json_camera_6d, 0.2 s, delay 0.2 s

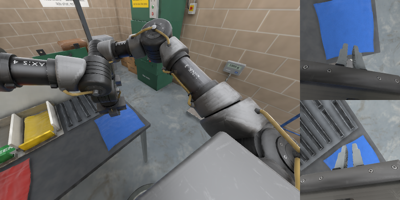R -233 -57 651, -11 47 88, 95 -22 23, 13. L -173 68 516, -11 46 88, 95 -22 23, 13. Base. Head -32 43. Camera 564, 0 -73 -68
{"right": {"position": [-0.233, -0.057, 0.651], "rotation": [-0.300, -0.857, 0.419, 0.948, -0.217, 0.234], "gripper": 0.013}, "left": {"position": [-0.173, 0.068, 0.516], "rotation": [-0.297, -0.860, 0.415, 0.948, -0.215, 0.233], "gripper": 0.013}, "base": [0.000, 0.000, 0.000], "head": [-0.551, 0.749]}

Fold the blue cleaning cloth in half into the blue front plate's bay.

{"right": {"position": [-0.238, -0.041, 0.654], "rotation": [-0.343, -0.846, 0.408, 0.931, -0.249, 0.267], "gripper": 0.049}, "left": {"position": [-0.169, 0.081, 0.522], "rotation": [-0.341, -0.849, 0.404, 0.932, -0.247, 0.267], "gripper": 0.050}, "base": [0.000, 0.000, 0.000], "head": [-0.549, 0.749]}
